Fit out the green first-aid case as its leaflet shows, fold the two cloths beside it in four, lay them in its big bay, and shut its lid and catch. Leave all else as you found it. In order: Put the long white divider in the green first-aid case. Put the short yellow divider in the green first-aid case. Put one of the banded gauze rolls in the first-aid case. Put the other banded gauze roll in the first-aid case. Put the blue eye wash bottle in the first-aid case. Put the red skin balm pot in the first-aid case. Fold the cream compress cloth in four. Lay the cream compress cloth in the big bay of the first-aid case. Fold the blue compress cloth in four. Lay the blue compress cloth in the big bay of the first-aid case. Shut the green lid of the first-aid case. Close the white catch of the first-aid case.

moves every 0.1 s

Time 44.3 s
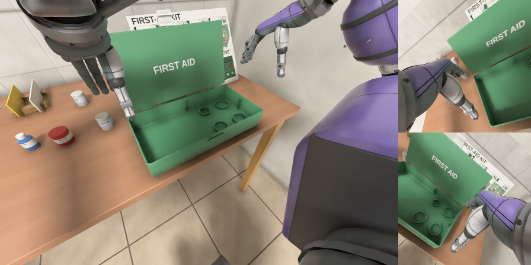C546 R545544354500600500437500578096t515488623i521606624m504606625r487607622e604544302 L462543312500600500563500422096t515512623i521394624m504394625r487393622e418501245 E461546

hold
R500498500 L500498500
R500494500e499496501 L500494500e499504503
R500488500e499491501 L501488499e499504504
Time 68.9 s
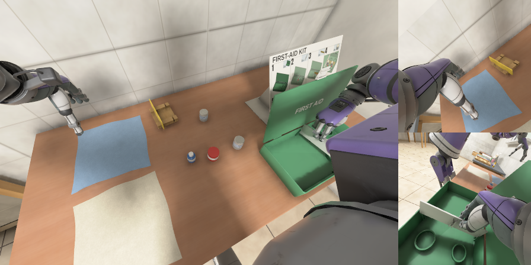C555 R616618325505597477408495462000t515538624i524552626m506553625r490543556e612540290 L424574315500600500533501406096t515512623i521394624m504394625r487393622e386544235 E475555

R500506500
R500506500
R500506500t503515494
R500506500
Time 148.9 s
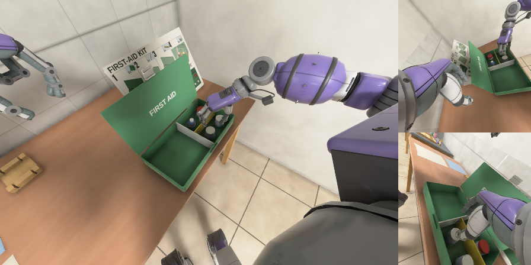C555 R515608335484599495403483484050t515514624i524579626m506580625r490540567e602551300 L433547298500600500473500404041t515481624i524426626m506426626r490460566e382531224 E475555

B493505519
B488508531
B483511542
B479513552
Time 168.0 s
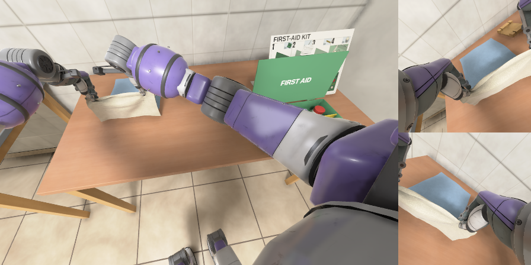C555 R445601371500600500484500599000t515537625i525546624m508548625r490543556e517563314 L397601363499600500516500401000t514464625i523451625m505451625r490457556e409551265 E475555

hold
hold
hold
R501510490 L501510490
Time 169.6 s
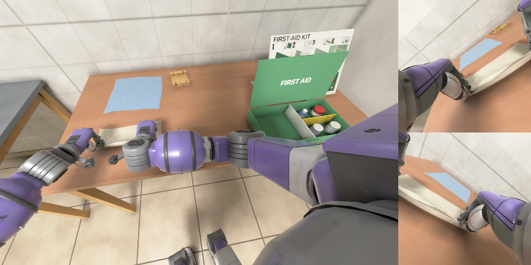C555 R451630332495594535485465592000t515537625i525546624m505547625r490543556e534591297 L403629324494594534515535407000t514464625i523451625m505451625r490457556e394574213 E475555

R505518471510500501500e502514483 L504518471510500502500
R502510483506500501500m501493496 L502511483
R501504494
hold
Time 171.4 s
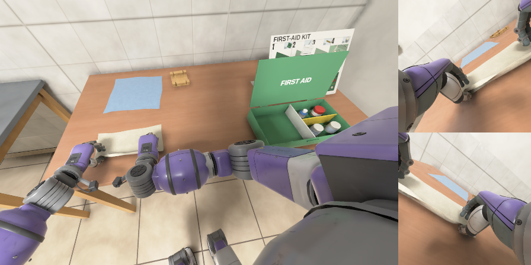C555 R453634324493590543486456589022t515529624i524566625m506566625r490540566e534595292 L404634316493590543514543411022t515472625i524435626m506434626r490460566e398579203 E475555

R500499499499500499500 L500499500
R501491494492500498500 L501491495493500499500
R502481488483500497500 L502481489484500497500
R502472487477500496500 L501473486477500496500
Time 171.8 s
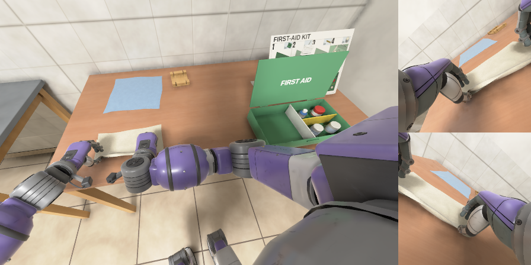C555 R453629320496596528485471595023t515528624i524566625m506566625r490540566e535594293 L405629312495595529516530406022t515472625i524435626m506434626r490460566e393573205 E475555

R501469489474499496500t500497500i500503500m500503500e492490510 L500471486473500496500
R495475497479493496500t500491500i500509500m500508500e492487514 L491474485473499497500
R488484505485485496500t500487500i500513500m500513500 L478477483474498499500
R485493510492477497500 L467480480483495500500
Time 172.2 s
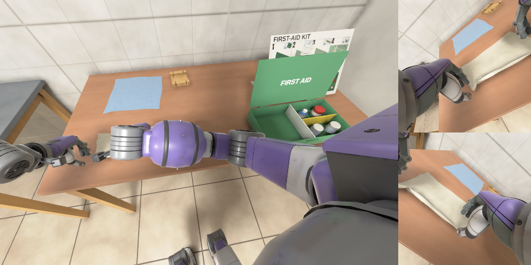C555 R451621318500600503474497596037t515521624i524573625m506573625r490540566e532590298 L400620305497600497518497402022t515472625i524435626m506434626r490460566e385558211 E475555

R483497511497471499500 L463479479493491500500
R483501511499469500500 L469480483503489499500
R482502512500468500500 L478479491509490499500
R481503513500467501500 L488487496507493499500
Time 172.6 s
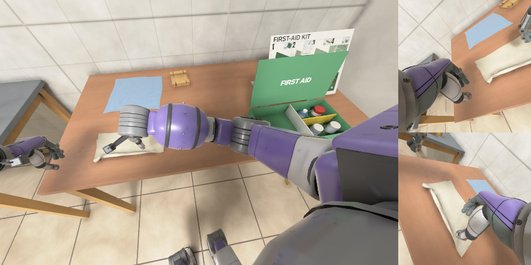C555 R443620323501600500430501572049t515515624i524579625m506579625r490540566e534584305 L387610299499600498532499405022t515472625i524435626m506434626r490460566e383551204 E475555

R480504514500467501500e500482516 L496495499503497499500
R481504514500468501500e495480516 L500500501
R481503513500468500500
R481503513500468500500
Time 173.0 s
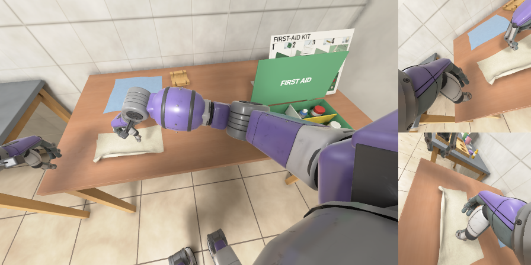C555 R435622329502600500405501532049t515515624i524579625m506579625r490540566e532576311 L387610299500600499533500406022t515472625i524435626m506434626r490460566e383550202 E475555

R480503512500468501500
R482504512500468501500
R485507510500470500500
R488513508500478500500
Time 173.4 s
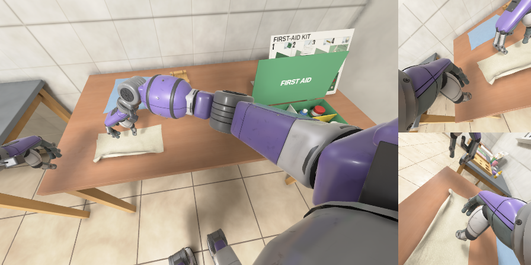C555 R428623333501600500400501493049t515515624i524579625m506579625r490540566e520569312 L387610299500600499533499406022t515472625i524435626m506434626r490460566e383550202 E475555

R491521505500488501500
R495527503500495501500
R499528501
R501518500
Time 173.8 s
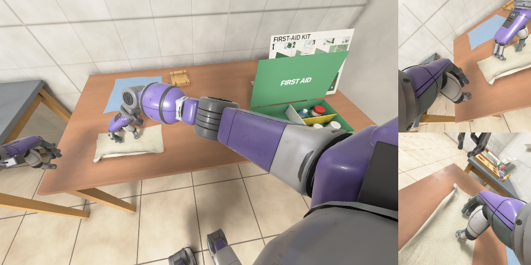C555 R426635335500600500402500482049t515515624i524579625m506579625r490540566e511570307 L387610299500600499533499406022t515472625i524435626m506434626r490460566e383550202 E475555

R500508500
hold
hold
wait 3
R500499500
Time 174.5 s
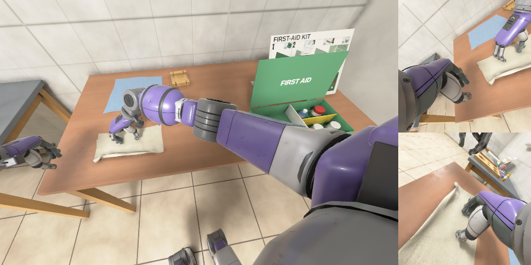C555 R426635335500600500402500482049t515515624i524579625m506579625r490540566e511570306 L387610299500600499533499406022t515472625i524435626m506434626r490460566e383550202 E475555

hold
R500499500
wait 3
R502502498
R503504496500501499500
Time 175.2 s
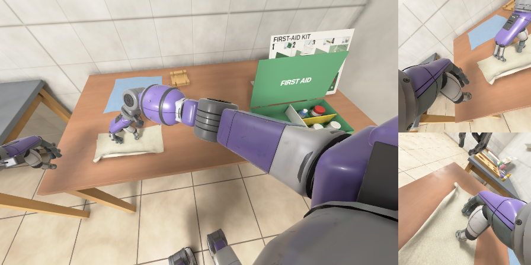C555 R426635334500600500402500482049t515515624i524579625m506579625r490540566e511570306 L387610299500600499533499406022t515472625i524435626m506434626r490460566e383550202 E475555

R503505496
R501504498500501500500
R500505499
Rm500501501
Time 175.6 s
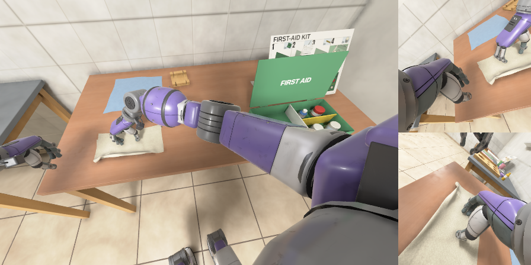C555 R426636334500600500401500483049t515514624i524578625m506579625r490540566e512572306 L387610299500600499533500406022t515472625i524435626m506434626r490460566e383550202 E475555

R501506499i500501501m500501501
hold
R501505500i500502501
Rm500502501
hold
Rt501503500i500498500m500499500
R501505499t500505500i500495500m500495500
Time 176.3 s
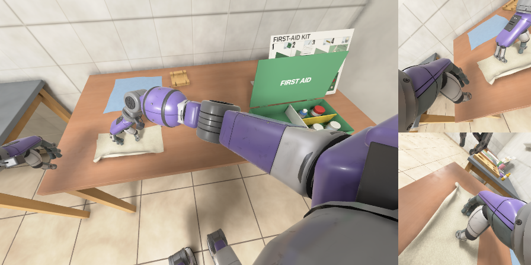C555 R426636334500600500401500483049t515514624i524578625m506578625r490540566e512572306 L387610299500600499533499406022t515472625i524435626m506434626r490460566e383550202 E475555

hold
Rt500505500i500495500m500495500
Rt500504500i500495500m500495500 L500500500
Rt500504500i500495500m500495500
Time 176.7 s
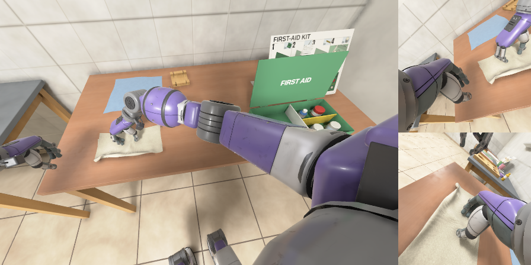C555 R426636334500600500401500483040t515519624i524574625m506573625r490540566e512572306 L387610299500600499533500406022t515472625i524435626m506434626r490460566e383550202 E475555

Rt500504500i500495500m500495500
Rt500504500i500495500m500495500
Rt500504500i500495500m500495500
R502506500t500504500i500495500m500495500
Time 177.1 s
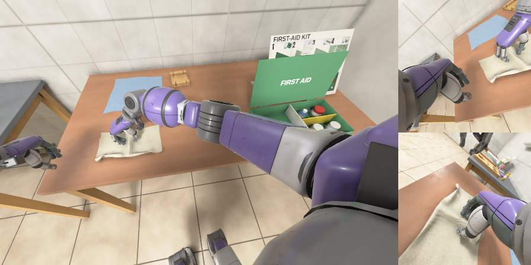C555 R426636334500600500401500483031t515522624i524569625m506567625r490540566e512572306 L387610299500600499533500406022t515472625i524435626m506434626r490460566e383550202 E475555

Rt500505500i500495500m500495500
Ri500495500m500495500
R502505500t500505500i500495500m500495500
Rt500505500i500495500m500495500
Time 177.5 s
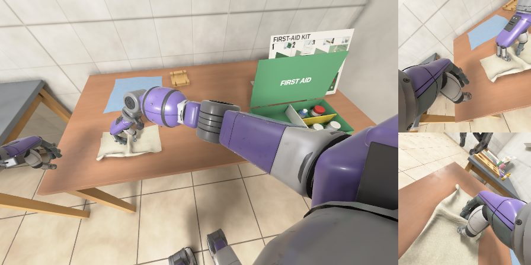C555 R426636334500600500401500483022t515525624i524564625m506562625r490540566e512572306 L387610299500600499533500406022t515472625i524435626m506434626r490460566e383550202 E475555

Rt500505500i500495500m500495500
R501506500t500506500i500495500m500495500
Rt500506500i500495500m500495500
R501505500t500506500i500495500m500495500
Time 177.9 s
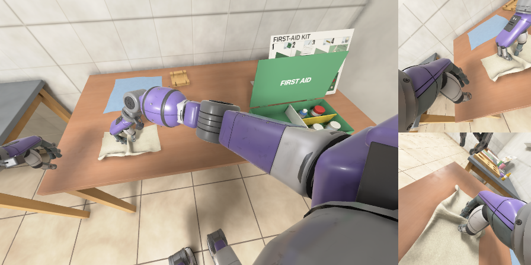C555 R426636334500600500401500483011t514530625i524558625m506556625r490540566e512571306 L387610299500600499533500406022t515472625i524435626m506434626r490460566e383550202 E475555

Rt501506500i500495500m500495500
Rt501507500i500495500m500495500
Rt500507500i500495500m500495500
Rt500507500i500495500m500495500
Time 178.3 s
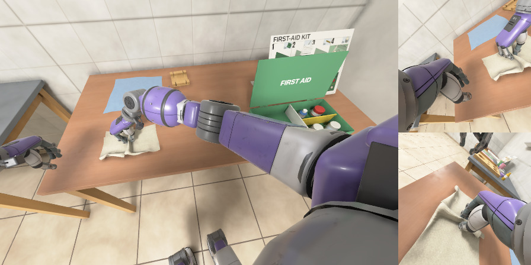C555 R426636334500600500401501483002t515535625i524553626m506551626r490540566e512571306 L387610299500600499533500406022t515472625i524435626m506434626r490460566e383550202 E475555

Rt500503499i500494499
R501505500t501512497i499495499m499495498
Rt502519494i497492497m499492496r500501498
Rt502525491i496491496m499490494r500500497
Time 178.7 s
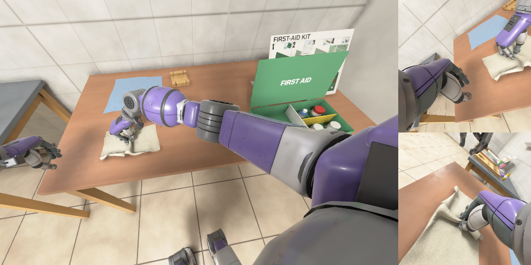C555 R426636334501600500401501483000t515535626i524549625m506549626r490540565e512571306 L387610299500600499533500406022t515472625i524435626m506434626r490460566e383550202 E475555

hold
Rr500500497
Ri498491497r500500497
hold
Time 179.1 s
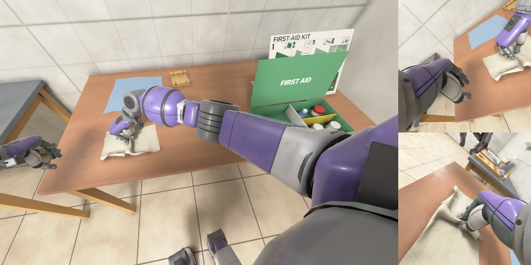C555 R426636334501600500401501483000t515535626i523549625m508549626r490540561e512571306 L387610299500600499533500406022t515472625i524435626m506434626r490460566e383550202 E475555

Rr500500497
hold
R501504499r500501497
R501497499
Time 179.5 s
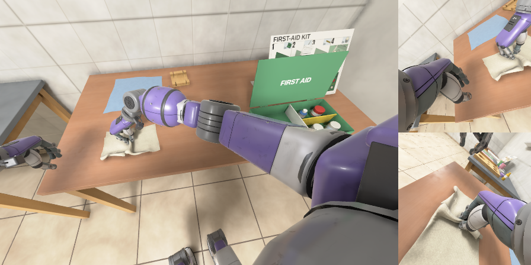C555 R426636334501600500401501483000t515536626i524549625m508550626r490540558e512571306 L387610299500600499533500406022t515472625i524435626m506434626r490460566e383550202 E475555

R501489499
R500481499r500501499
R501479499
R500476499r500501499
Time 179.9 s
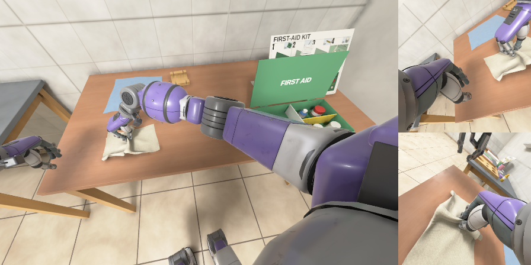C555 R427629333501600500401501483000t515536626i524549625m508550626r490542557e515570309 L387610299500600499533500406022t515472625i524435626m506434626r490460566e383550202 E475555

R500472500r500501499
R500467500
R500462500
R500459500
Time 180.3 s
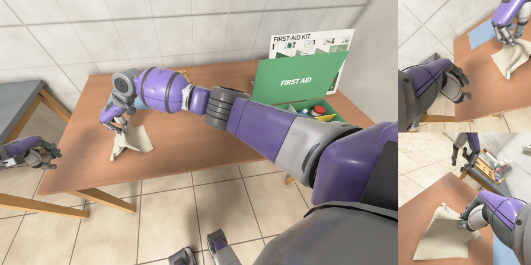C555 R427616333501600500401501483000t515536626i524549625m508550626r490543556e518566313 L387610299500600499533500406022t515472625i524435626m506434626r490460566e383550202 E475555

R500459500
R500465500e502483509
R500469500e501484508
R500482500e500491504
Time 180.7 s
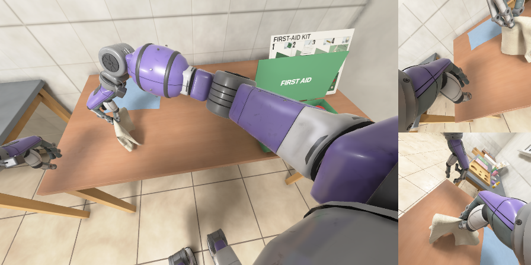C555 R427600333501600500401501483000t515536626i524549625m508550626r490543556e519559316 L387610299500600499533499406022t515472625i524435626m506434626r490460566e383550202 E475555

Re500497501
hold
hold
hold
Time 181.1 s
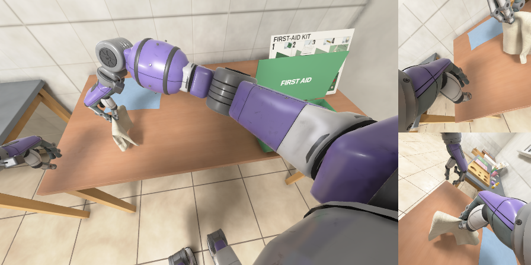C555 R427598333501600500401501483000t515536626i524549625m508550626r490543556e519558317 L387610299500600499533499406022t515472625i524435626m506434626r490460566e383550202 E475555

hold
hold
R499501499
hold
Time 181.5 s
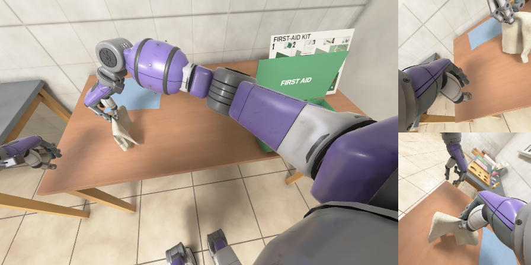C555 R427598333501600500401501483000t515536626i524549625m508550626r490543556e519558316 L387610299500600499533500406022t515472625i524435626m506434626r490460566e383550202 E475555

hold
hold
hold
B505501497
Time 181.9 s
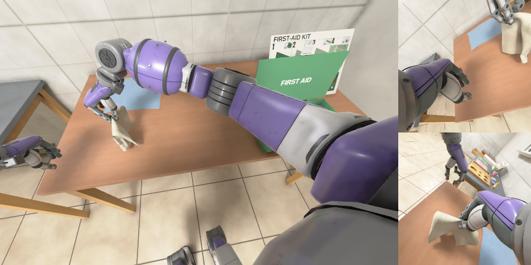C555 R426598333501600500401501483000t515536626i524549625m508550626r490543556e519558316 L387610299500600499533500406022t515472625i524435626m506434626r490460566e383550202 E475555

B516502489
B529504480
B542506471
B553507464
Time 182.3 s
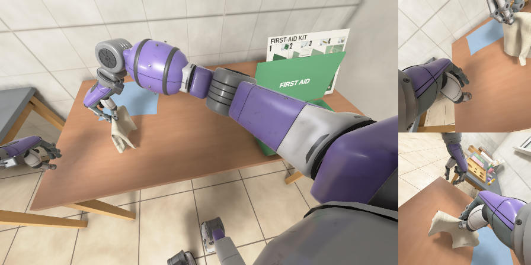C555 R426598333501600500401501483000t515536626i524549625m508550626r490543556e519559317 L387609299500600500533500406022t515472625i524435626m506434626r490460566e383550202 E475555

B560508459
B564508456
B562508457
B558507460
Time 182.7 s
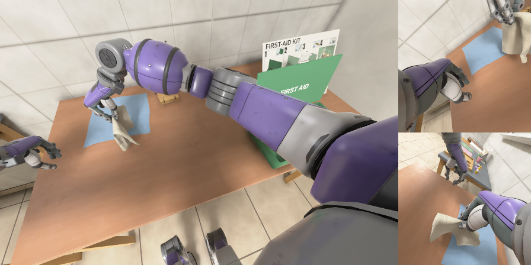C555 R427599333501600500401501483000t515536626i524549625m508550626r490543556e519558316 L387610299500600499533499406022t515472625i524435626m506434626r490460566e383550202 E475555

B549506466
B540505472
B528504480
B513502490
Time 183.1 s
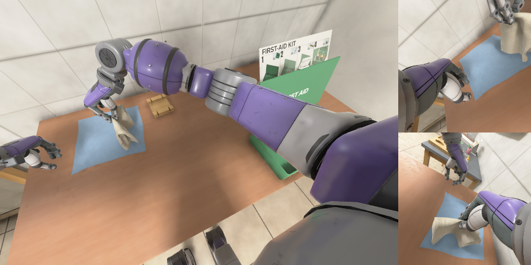C555 R427599333501600500401501483000t515536626i524549625m509550626r490543556e519558316 L387610298500600499533499406022t515472625i524435626m506434626r490460566e384550201 E475555

hold
hold
hold
hold
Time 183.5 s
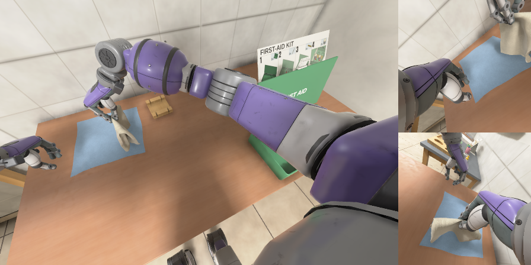C555 R426598333501600500401501483000t514536626i524549625m509550626r490543556e518559317 L387609299500600499533500406022t515472625i524435626m506434626r490460566e383550203 E475555

hold
hold
hold
hold
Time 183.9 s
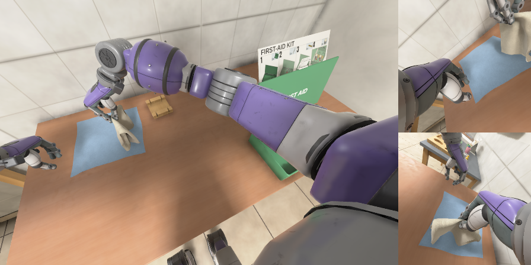C555 R426598333501600500401501483000t514536625i524549625m509550626r490543556e519558317 L387610299500600499533500406022t515472625i524435626m506434626r490460566e383550202 E475555

R514500497500499500500
R529500494500498500500
R544499492500498500500
R553499489500497500500
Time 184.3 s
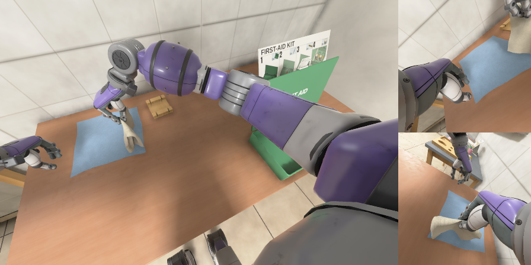C555 R437598331500600501402501481000t514536625i524549625m509551626r490543556e530562319 L387610299500600499533500406022t515472625i524435626m506434626r490460566e383550202 E475555

R559499488499496500500
R558499488499496500500
R558499488499496499500
R558499488499496499500e557497494
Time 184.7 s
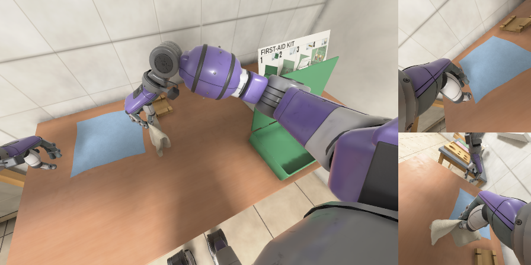C555 R461598325500600501403500476000t514536625i524549625m509551626r490543556e554565319 L387610299500600499533500406022t515472625i524435626m506434626r490460566e383550202 E475555

R559499487499496500500e558494491
R559499487499496500500e558491486
R558499488499496499500
R559498489500496499500
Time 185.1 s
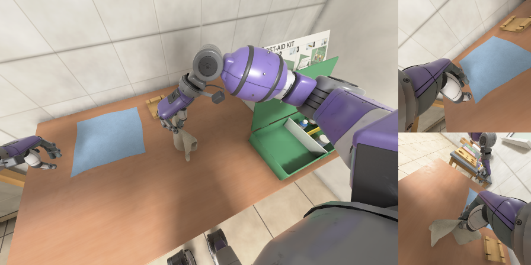C555 R486598320500600501404500471000t514537625i524549625m509551626r490543556e579562313 L387610299500600500533500406022t515472625i524435626m506434626r490460566e383550202 E475555

R559500488499496500500
R557499488499497500500
R558499488499497499500
R558499488500496499500
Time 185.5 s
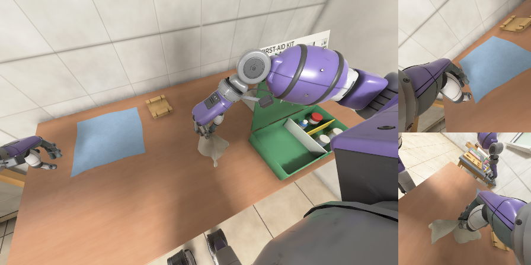C555 R511597314500600500406500466000t514537625i524549625m509551626r490543556e601551301 L387610299500600499533500406022t515472625i524435626m506434626r490460566e383550202 E475555

R558499488500496500500
R558499488499496500500
R557499488499496500500
R557500489500496499500e516446464
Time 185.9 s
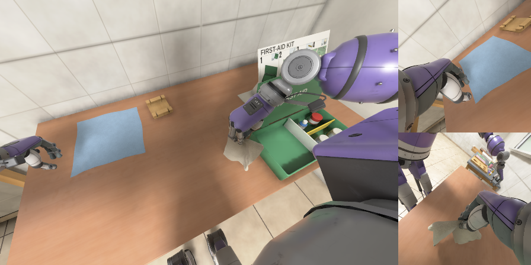C555 R532597310500600500408500461000t513537625i524549625m509550626r490543556e616527284 L387610299500600499533500406022t515472625i524435626m506434626r490460566e383550202 E475555

R554503493500497499500e509460469
R551507499500498500500
R546514507500498500500
R540520513
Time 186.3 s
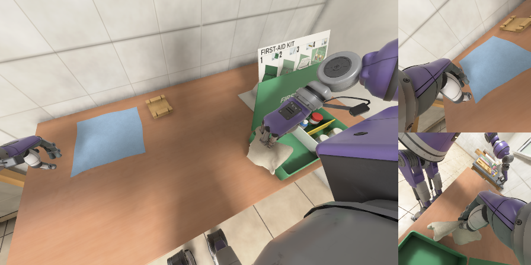C555 R557600308500600501409500458000t513537625i524549625m509550626r490543556e619514274 L387609299500600500533500406022t515472625i524435626m506434626r490460566e383550202 E475555

R536523516
R534524516499500500500
R531523515499500502500
R528522514498500504500
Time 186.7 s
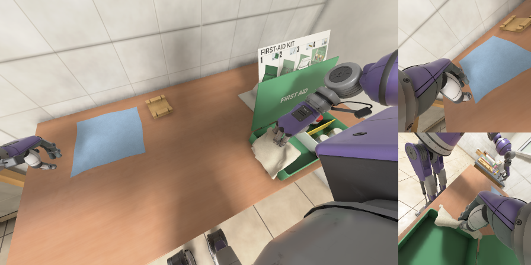C555 R572610314498600499410498457000t513537625i524549625m509550626r490543556e619519276 L387610299500600499533500406022t515472625i524435626m506434626r490460566e383550202 E475555

R526521513497500506500
R525522512496500508500
R525523512495500509500
R524523512495500509500
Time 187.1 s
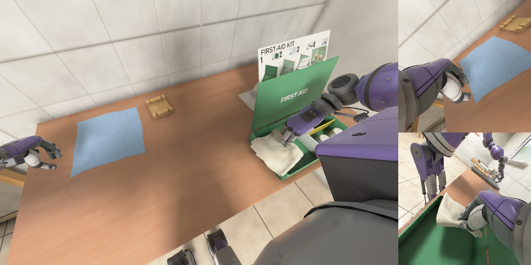C555 R582619319486599493411484458000t513537625i524549625m509550626r490543556e617528282 L387610299500600499533500406022t515472625i524435626m506434626r490460566e383550202 E475555

R524524512496500509500
R524524512496500508500
R524523511496500508500
R521520510497500507500
